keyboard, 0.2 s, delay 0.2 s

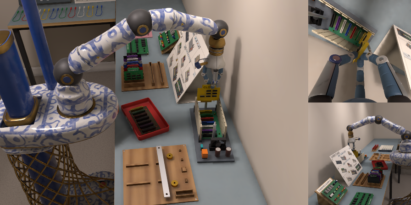R 228 826 1146, -4 100 -8, -1 8 100, 5, tips 0 -13 147, 7 6 145, -6 6 145. Base. Camera 1003, -2 63 78, 100 3 0

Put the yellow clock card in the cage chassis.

> f4 x5 thumb 0 -1 0 index 1 -1 0 middle 0 -1 -1
